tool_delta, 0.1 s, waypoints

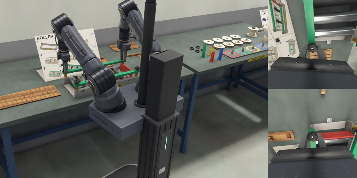R -23 868 1968, 0 100 0, 52 0 -85, 33. L -380 868 1741, 0 100 0, 39 0 -92, 33. Base. Camera 981, 3 49 87, 100 -6 0

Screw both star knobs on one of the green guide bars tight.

R500500501499499567495 L498500501500500577495 B500500500
